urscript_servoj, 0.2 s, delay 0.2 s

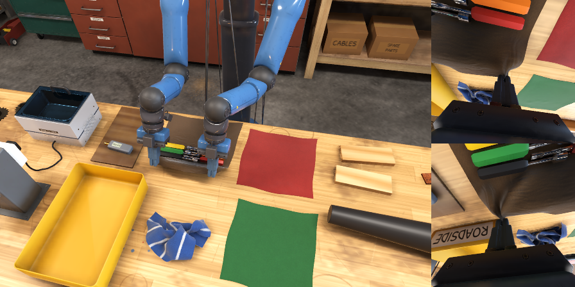R joints -3 22 100 -3 -99 7, 625 -203 959, 39 -4 -92, 9 100 0, 2. L joints -23 31 85 -7 -94 17, 643 -1 959, 39 -4 -92, 9 100 -1, 2. Torso joints 686. Camera 1181 131 1799, -61 -13 -78, -16 99 -4
servoj([-0.0457, 0.3818, 1.7485, -0.0558, -1.7305, 0.1174]) # right
rq_move(249) # right
servoj([-0.4093, 0.5415, 1.4850, -0.1138, -1.6425, 0.2887]) # left
rq_move(250) # left
set_torso([0.686])

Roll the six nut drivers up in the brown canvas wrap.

servoj([-0.0605, 0.2833, 1.9339, -0.0847, -1.7137, 0.1227]) # right
rq_move(255) # right
servoj([-0.4423, 0.4365, 1.6899, -0.1694, -1.6399, 0.2948]) # left
rq_move(255) # left
